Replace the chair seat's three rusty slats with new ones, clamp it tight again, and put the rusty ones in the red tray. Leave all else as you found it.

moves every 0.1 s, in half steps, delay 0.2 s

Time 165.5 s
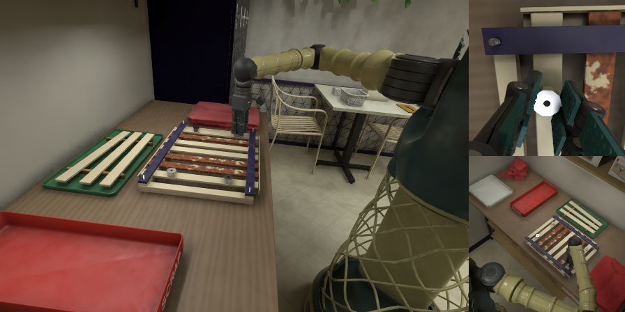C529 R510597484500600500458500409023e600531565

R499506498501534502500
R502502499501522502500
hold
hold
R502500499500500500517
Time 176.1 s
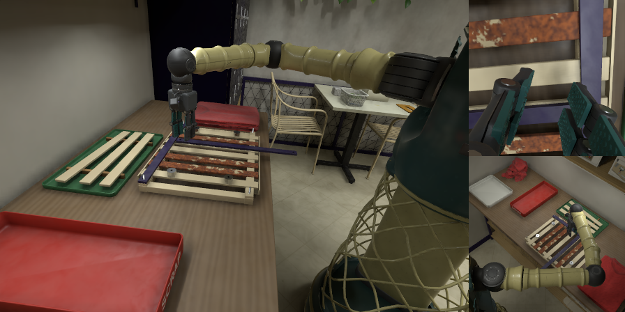C529 R460589449501600500409501542039e544529535

R461510488499468503500
R470514491499474503500
R484508494501484502500
hold
hold
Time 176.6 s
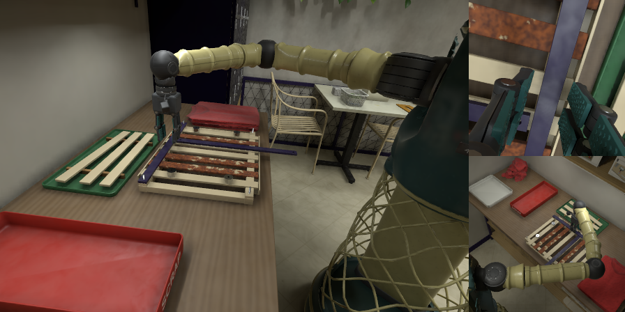C529 R447593448500600500400500510039e537527528

hold
R505500497500500500500
R504502495500500500497
R504514495500498500500
R505528497
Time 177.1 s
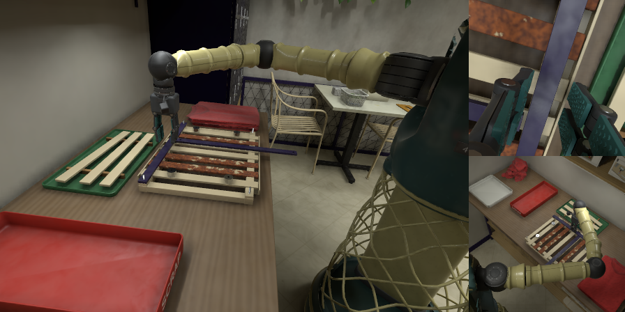C529 R447593447500600500400500509039e537527528

R503530498
R502524499
R502514499
hold
hold
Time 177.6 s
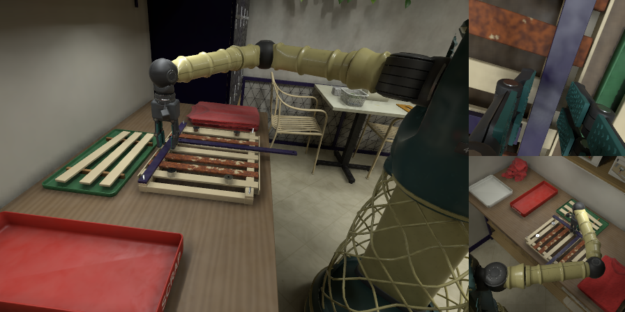C529 R447598447500600500400500508036e537528528

R502502499500500500480
hold
hold
R502500499
hold
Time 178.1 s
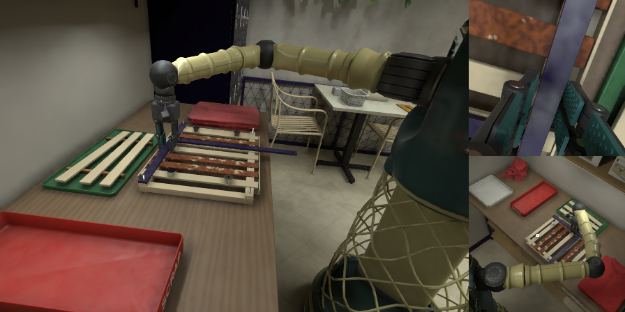C529 R447599447500600500400500508025e537528527

hold
R502490499
R502478499
R502466499
R505464497500498500500
R515470494500486500500
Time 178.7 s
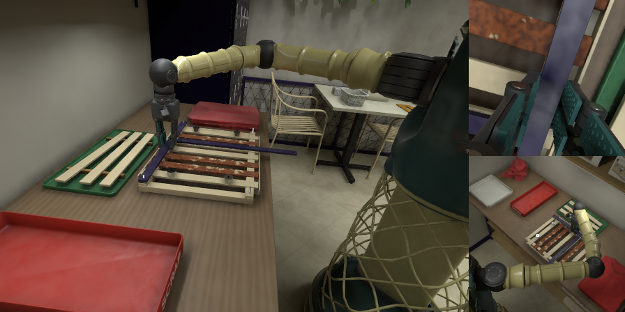C529 R447596447500600500400500508025e537528528

R527478494500472500500
R535486495500466500500
R542492494500464500500
R542498494499464498500
R542498494501464497500
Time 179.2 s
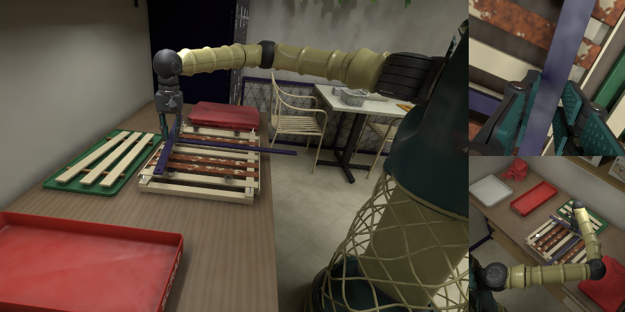C529 R453590447499600500401499487025e540528531

R542498494502462499500
R540498492500462500500
R540500495500464500500
R538500496500464500500
R540498495499464498500
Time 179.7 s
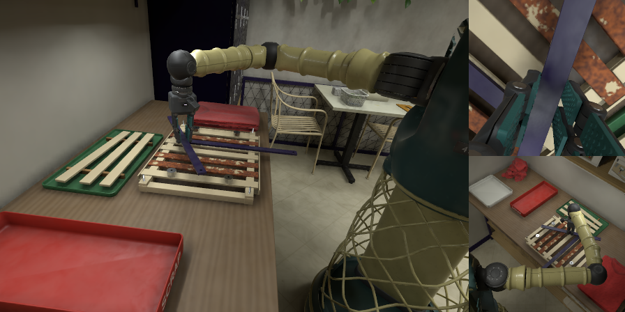C529 R462590446499600500410500456025e544529534

R540498495501464497500
R539500497502464499500
R538500496500464500500
R537500497499464498500
R538500499499462498500e520492518
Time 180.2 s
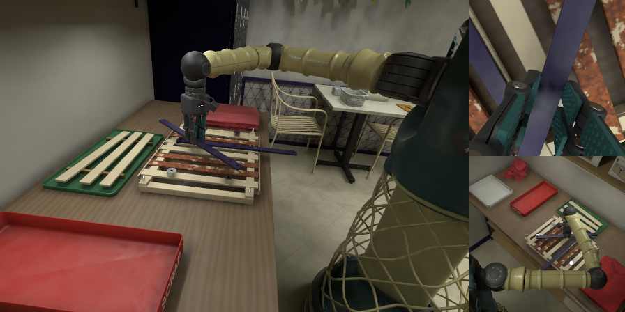C529 R474590445499600501433500426025e549531539

R538502499500464500500
R539502497502464499500
R537500497499464498500
R537502497499462498500
R538504499500464500500
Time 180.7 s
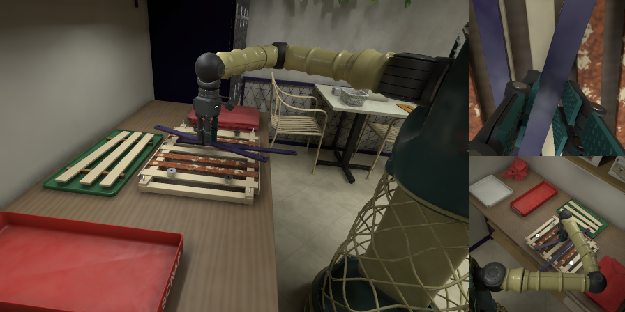C529 R484590444500600500463500407025e554530543

R533510499500466500500
R523524501499476498500
R511536502501488497500
R503532501
R498522501
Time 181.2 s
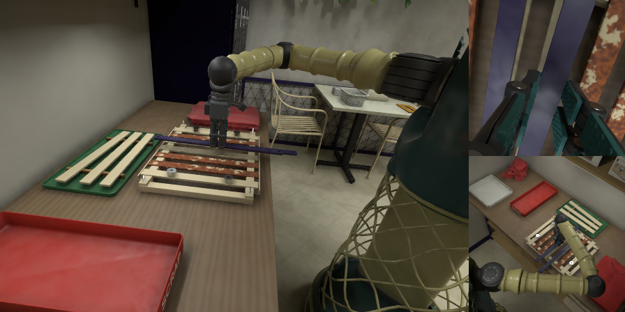C529 R493594443500600500491500400025e557531545

R500512500
R503504498
R505500497
hold
hold
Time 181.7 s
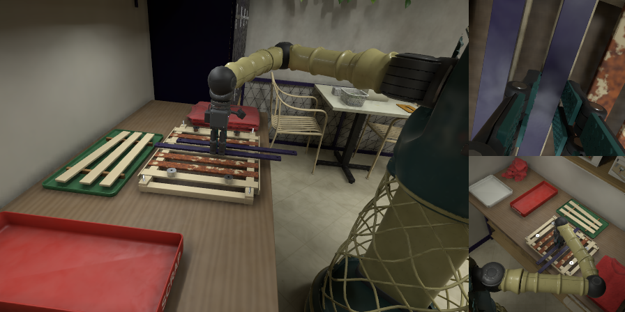C529 R492599444499600500492500400025e557531545

R503500498499500498514
hold
hold
R500498500
R500488500
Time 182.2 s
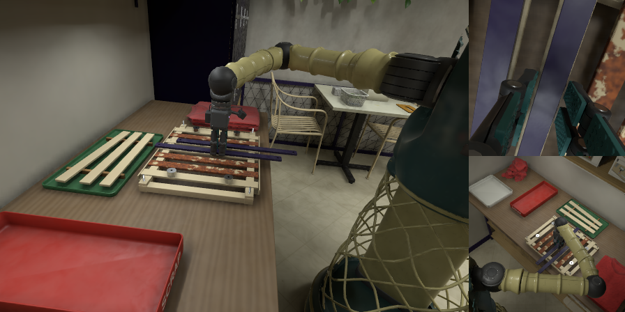C529 R493599443500600500492500400039e557531545

R499474498
R492466488
R483466475500500500505
R470478453
R461494439
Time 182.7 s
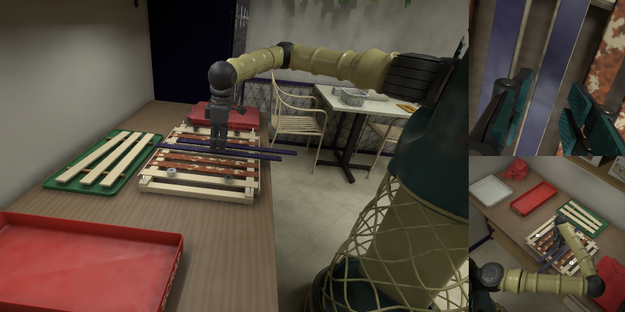C529 R492594442500600499492499400039e556531544

R467512448
R480522467
R494516487
hold
hold
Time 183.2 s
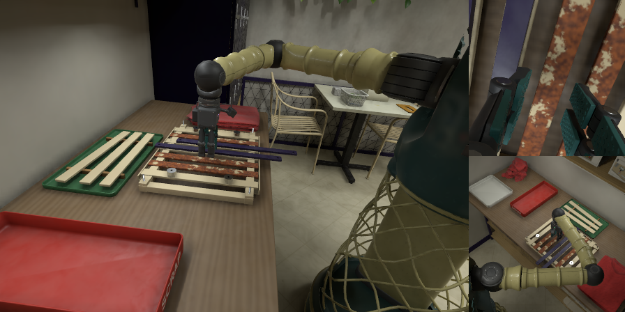C529 R484594431501600500492500400044e544529535

hold
R501514497501500502497
R499528498501498502500
R499530498
R500522500
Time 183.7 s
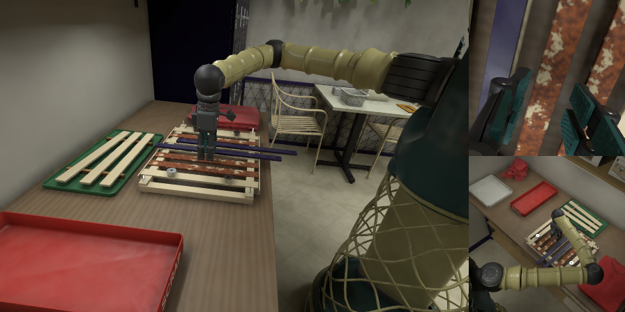C529 R483598430500600500492500400041e543529534

R502510499
R502502499
R502498499500500500500
R502498499500500500481
hold
R502498499
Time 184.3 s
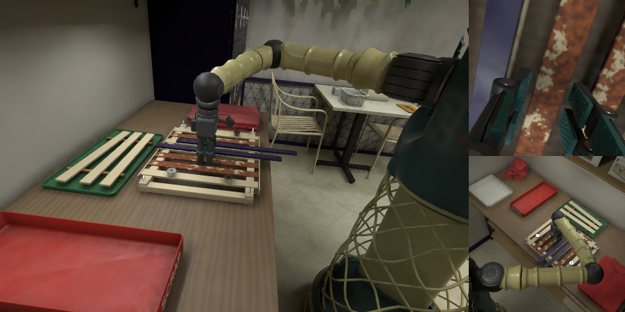C529 R483601430500600500492500400041e543529534

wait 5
R501498497
hold
hold
R501484497
R501470497
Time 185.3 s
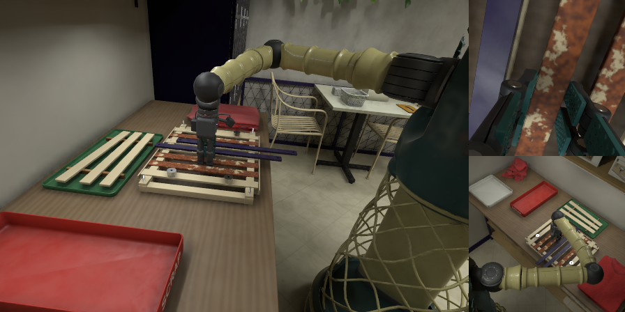C529 R483601430500600500492500400031e543529534

R501458494
R500452490
R489458469
R475470445
R462482419
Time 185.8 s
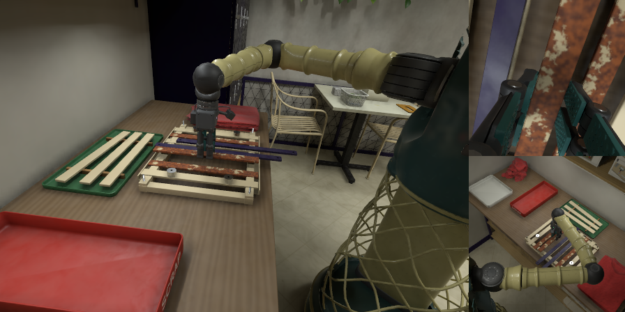C529 R482593429500600500492500400031e541528532

R455490405e428492423
R454492400e431496416
R454492400
R454490400
R453492402e445496412
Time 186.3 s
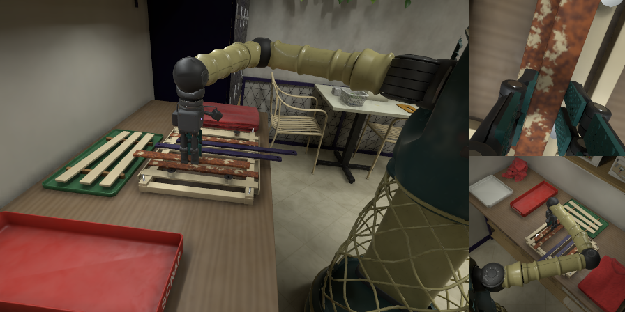C529 R472589409500600500492500400031e527526516

R451494403
R451498403
R449498404
R451498403
R453498402
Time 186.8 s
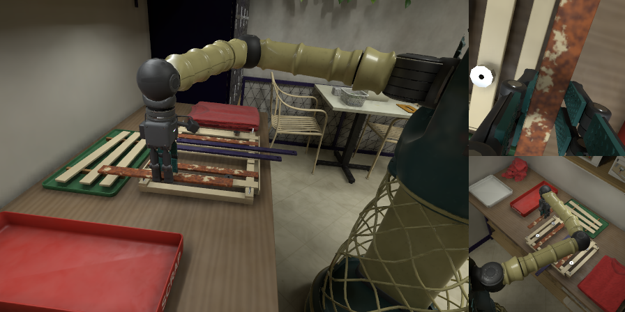C529 R458588379501600500492501400031e510524485

R453498402e470500392
R451500403e476506393
R451502403
R452502400
R453506402499502503500
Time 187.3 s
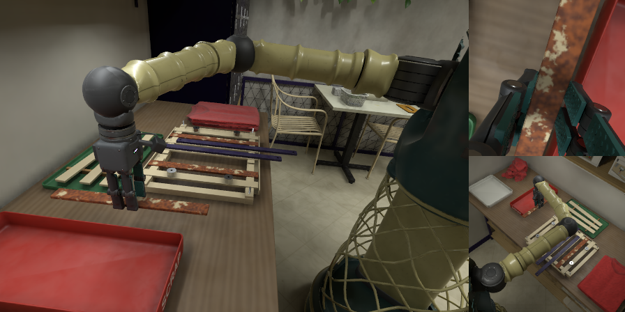C529 R446588356501600501492501400031e503524461

R453502402
R452504404
R456504409
R461508420
R470512441
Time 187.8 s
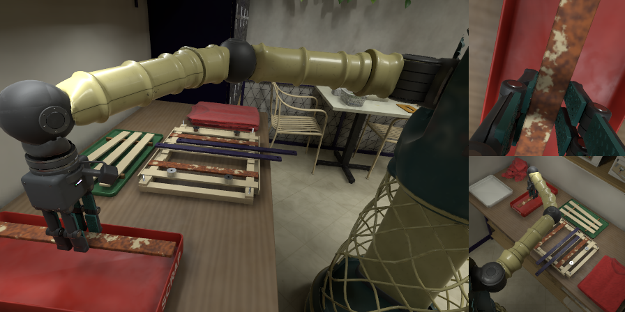C529 R432590327501600500492500400031e502525421

R480516463
R490510485
R496502498
hold
hold
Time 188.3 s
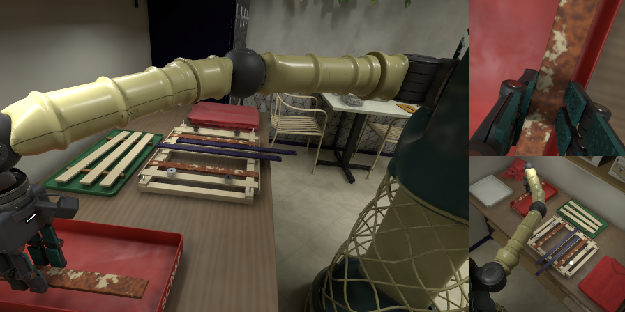C529 R426593315500600500492500400031e505528406

R502516499
R500536500
R500548500
R500546500
R503536501
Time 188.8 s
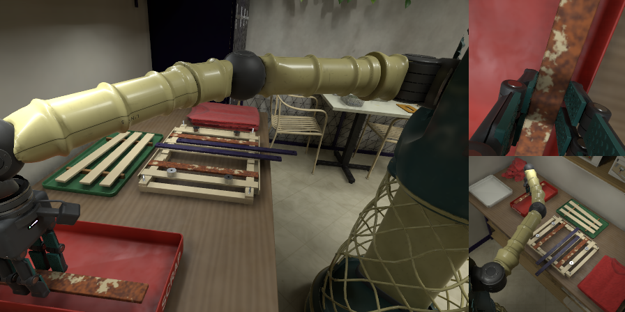C529 R426599315500600500492500400031e505531405

R503524501
R502510499
hold
hold
R502500499500500500514
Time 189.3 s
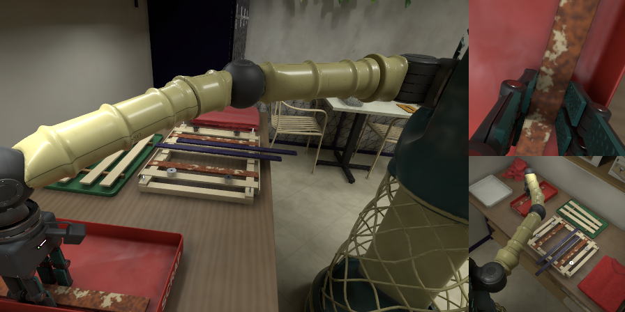C529 R426606315500600500491500400031e506534404

R500500500500500500506
hold
R502496499
R503484501
R503470501
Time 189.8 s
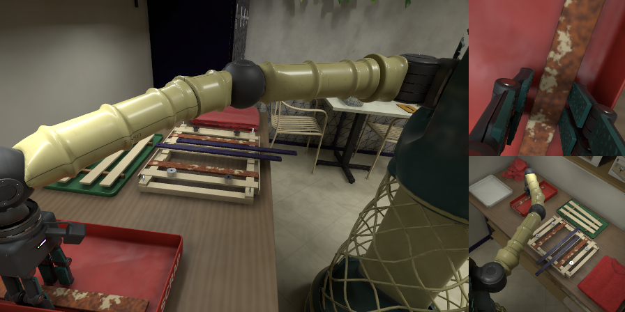C529 R426606315500600500492500400037e506534404

R502452499e498486504
R500442500500502500500
R498446511500504500500
R494456526500508500507
R485468553500520500500
